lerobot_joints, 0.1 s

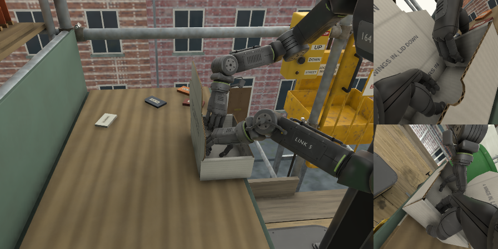R joints 4 43 -22 101 66 -63 -71, 422 -230 55, 21 -10 -97, 10 99 -8, 27, tips 13 23 104, 17 62 105, 4 62 105, -11 61 102, -23 56 91. L joints 14 3 -58 87 -17 -49 42, 441 -111 38, 21 -11 -97, -87 43 -24, 26, tips 13 -20 104, 18 -59 105, 3 -59 105, -10 -59 102, -23 -61 91. Torso joints 840. Base. Camera 605 507 559, -10 -83 -56, -99 11 1
{"right_j1.pos": 4.5, "right_j2.pos": 42.6, "right_j3.pos": -22.4, "right_j4.pos": 101.4, "right_j5.pos": 65.6, "right_j6.pos": -63.4, "right_j7.pos": -71.1, "right_grip.pos": 34, "right_thumb_x.pos": 13.1, "right_thumb_y.pos": 22.6, "right_thumb_z.pos": 104.2, "right_index_x.pos": 17.4, "right_index_y.pos": 62.4, "right_index_z.pos": 105.5, "right_middle_x.pos": 3.5, "right_middle_y.pos": 62.3, "right_middle_z.pos": 105.1, "right_ring_x.pos": -10.6, "right_ring_y.pos": 60.5, "right_ring_z.pos": 102.1, "right_little_x.pos": -23.1, "right_little_y.pos": 56.2, "right_little_z.pos": 91.5, "left_j1.pos": 14.2, "left_j2.pos": 3.2, "left_j3.pos": -57.6, "left_j4.pos": 86.6, "left_j5.pos": -17.3, "left_j6.pos": -49.1, "left_j7.pos": 42.0, "left_grip.pos": 32, "left_thumb_x.pos": 12.7, "left_thumb_y.pos": -20.3, "left_thumb_z.pos": 104.0, "left_index_x.pos": 17.5, "left_index_y.pos": -58.8, "left_index_z.pos": 105.1, "left_middle_x.pos": 3.4, "left_middle_y.pos": -58.6, "left_middle_z.pos": 105.4, "left_ring_x.pos": -10.3, "left_ring_y.pos": -58.9, "left_ring_z.pos": 102.1, "left_little_x.pos": -22.7, "left_little_y.pos": -61.0, "left_little_z.pos": 91.4, "t1.pos": 840.5, "forward.pos": 0.0, "left.pos": 0.0, "turn_left.pos": 0.0}

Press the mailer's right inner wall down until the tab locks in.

{"right_j1.pos": 2.4, "right_j2.pos": 43.2, "right_j3.pos": -20.2, "right_j4.pos": 100.2, "right_j5.pos": 71.0, "right_j6.pos": -59.9, "right_j7.pos": -78.2, "right_grip.pos": 30, "right_thumb_x.pos": 12.6, "right_thumb_y.pos": 25.6, "right_thumb_z.pos": 104.2, "right_index_x.pos": 17.3, "right_index_y.pos": 62.2, "right_index_z.pos": 105.4, "right_middle_x.pos": 3.6, "right_middle_y.pos": 61.5, "right_middle_z.pos": 105.1, "right_ring_x.pos": -10.6, "right_ring_y.pos": 60.6, "right_ring_z.pos": 102.0, "right_little_x.pos": -23.1, "right_little_y.pos": 51.3, "right_little_z.pos": 91.5, "left_j1.pos": 13.9, "left_j2.pos": 3.1, "left_j3.pos": -57.7, "left_j4.pos": 85.4, "left_j5.pos": -18.2, "left_j6.pos": -48.1, "left_j7.pos": 42.6, "left_grip.pos": 45, "left_thumb_x.pos": 14.2, "left_thumb_y.pos": -10.0, "left_thumb_z.pos": 105.2, "left_index_x.pos": 17.7, "left_index_y.pos": -59.1, "left_index_z.pos": 105.4, "left_middle_x.pos": 3.4, "left_middle_y.pos": -57.9, "left_middle_z.pos": 105.2, "left_ring_x.pos": -10.3, "left_ring_y.pos": -58.9, "left_ring_z.pos": 102.1, "left_little_x.pos": -22.8, "left_little_y.pos": -60.3, "left_little_z.pos": 91.3, "t1.pos": 839.9, "forward.pos": 0.0, "left.pos": 0.1, "turn_left.pos": 0.0}
